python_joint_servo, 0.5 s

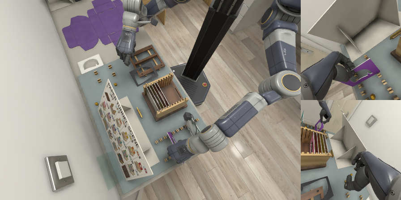R joints 75 49 -52 122 55 -90 5, 448 -301 228, 18 2 -98, 96 20 18, 22, tips 16 21 106, 17 73 107, 6 43 74, -10 40 66, -21 39 60. L joints 10 86 -89 34 94 -55 -14, 708 75 132, -7 5 -100, -81 58 9, 0, tips 15 -41 123, 24 -52 125, 5 -53 125, -10 -41 57, -21 -40 52. Torso joints 569. Base. Camera 760 -16 813, -29 -16 -94, -47 88 -1
right.servo_j([1.302, 0.853, -0.906, 2.123, 0.966, -1.577, 0.079])
right.gripper.move(0.022)
right.move_thumb(0.016, 0.021, 0.106)
right.move_index(0.017, 0.073, 0.107)
right.move_middle(0.006, 0.043, 0.074)
right.move_ring(-0.010, 0.040, 0.066)
right.move_little(-0.021, 0.039, 0.060)
left.servo_j([0.180, 1.492, -1.557, 0.598, 1.644, -0.968, -0.252])
left.gripper.move(0.000)
left.move_thumb(0.015, -0.041, 0.123)
left.move_index(0.024, -0.052, 0.125)
left.move_middle(0.005, -0.053, 0.125)
left.move_ring(-0.010, -0.041, 0.057)
left.move_little(-0.021, -0.040, 0.052)
torso.move(0.569)
base.move(0.000, 0.000, 0.000)

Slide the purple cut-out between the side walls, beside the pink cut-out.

right.gripper.move(0.023)
right.move_middle(0.006, 0.044, 0.074)
right.move_ring(-0.010, 0.040, 0.065)
left.servo_j([0.184, 1.556, -1.537, 0.605, 1.658, -1.032, -0.239])
left.move_thumb(0.018, -0.064, 0.113)
left.move_index(0.021, -0.040, 0.120)
left.move_middle(0.005, -0.042, 0.119)
left.move_ring(-0.011, -0.042, 0.056)
left.move_little(-0.022, -0.042, 0.051)
